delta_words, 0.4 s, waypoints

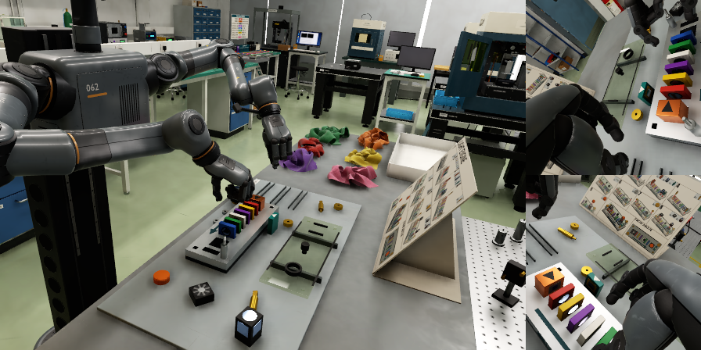R -43 418 804, -1 97 25, 100 2 -5, 32, tips 17 13 123, 26 79 125, 6 44 74, -13 40 67. L 66 393 995, 14 99 3, -38 2 93, 5, tips 17 -31 122, 25 -60 123, 6 -44 73, -13 -40 65. Base. Camera 545, 3 40 92, 100 -7 0

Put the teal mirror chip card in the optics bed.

R left 48 up 25 near 97 tipnear 6 ccw 24 tipright 1t500500500i500500500m500500500r500500500 L down 23 near 63 tipaway 1 ccw 25 tipright 6 open 9t499506501i500494502m500500501r500500502 B500500500
